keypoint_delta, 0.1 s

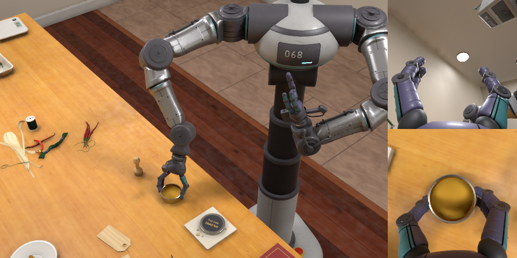R -102 978 872, -23 87 -44, -88 0 47, 53, tips 0 -33 96, 8 31 97, -8 31 96. L 196 635 885, -34 -94 7, 17 1 99, 69, tips 0 41 96, 8 -40 97, -8 -40 97. Camera 994, -3 65 76, 100 4 0

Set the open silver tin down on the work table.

R500500500504501499496500503t500500500i500501500m500501500 L500500500501500505499500496t500500500i500500500m500500500
